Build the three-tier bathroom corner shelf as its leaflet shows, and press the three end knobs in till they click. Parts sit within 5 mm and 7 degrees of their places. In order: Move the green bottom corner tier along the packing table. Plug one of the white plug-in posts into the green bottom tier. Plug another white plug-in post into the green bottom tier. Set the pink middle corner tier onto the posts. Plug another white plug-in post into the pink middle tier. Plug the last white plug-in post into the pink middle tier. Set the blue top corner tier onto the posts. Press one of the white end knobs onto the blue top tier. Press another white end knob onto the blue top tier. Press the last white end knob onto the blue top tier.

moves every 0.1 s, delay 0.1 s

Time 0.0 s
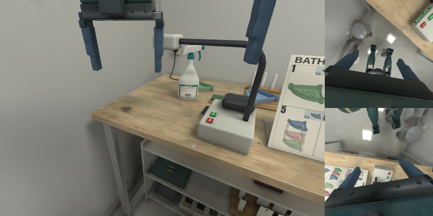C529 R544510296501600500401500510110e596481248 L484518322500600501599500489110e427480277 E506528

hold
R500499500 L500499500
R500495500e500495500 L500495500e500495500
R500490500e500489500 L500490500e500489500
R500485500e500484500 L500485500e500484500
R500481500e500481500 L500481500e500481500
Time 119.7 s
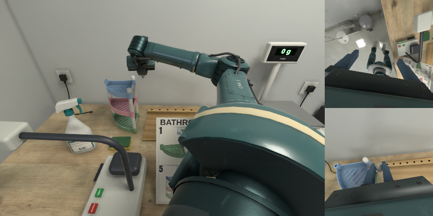C535 R472565422489569572599499515019e546540354 L408515254500600500553500585110e424477183 E442534

R446492499498487500500e463494507
R446496501499487500500e462494505
R446502504500487501500
R448508507503488502500
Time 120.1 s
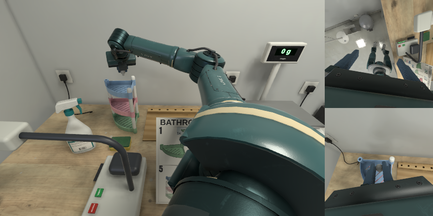C535 R448564422476570567594500534019e529538356 L408515254500600500553500585110e424477183 E442534

R454514509505490502500
R465515508504493502500
R476513507503495501500
R489508504
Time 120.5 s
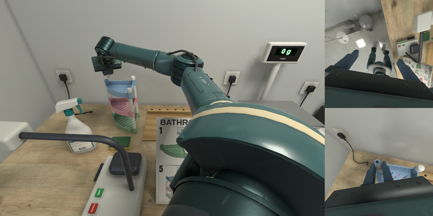C535 R432569426467566567589500545019e518540356 L408515254500600500553500585110e424477183 E442534

R497503501501499500500
hold
hold
hold
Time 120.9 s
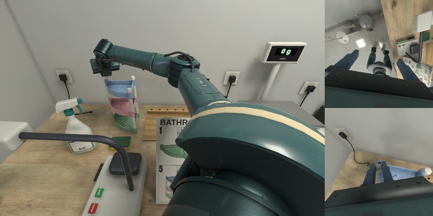C535 R431570426466566567589499546019e517540356 L408515254500600500553500585110e424477183 E442534

hold
R497502507
R494504513
R492505514
R492505513
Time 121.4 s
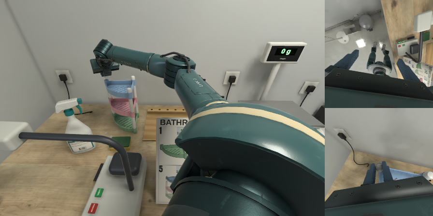C535 R429572430466566567589499546019e512541355 L408515254500600500553500585110e424477183 E442534

R495505508
R499506503
R501507501
R500508500
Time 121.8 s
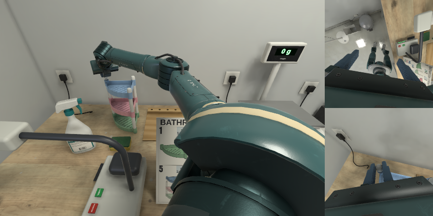C535 R428574433466566567589499546019e509542354 L408515254500600500553500585110e424477183 E442534

R500509500
R500509500
R500510500
R500515501
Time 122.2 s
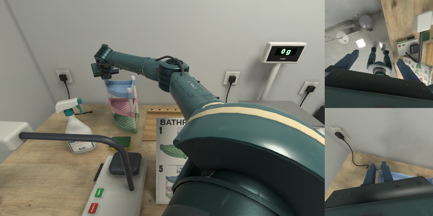C535 R428577433465565568589499546019e509543355 L408515254500600501553500585110e424477183 E442534

R500520502
R500524503
R501525503
hold
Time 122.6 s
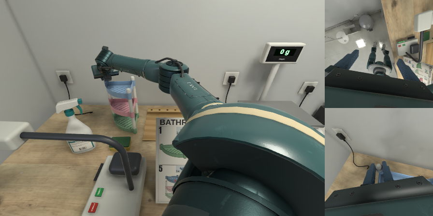C535 R427578433464563569589500546020e509544356 L408515254499600501553500585110e423478184 E442534

hold
R502514501
R502506501
R501501501
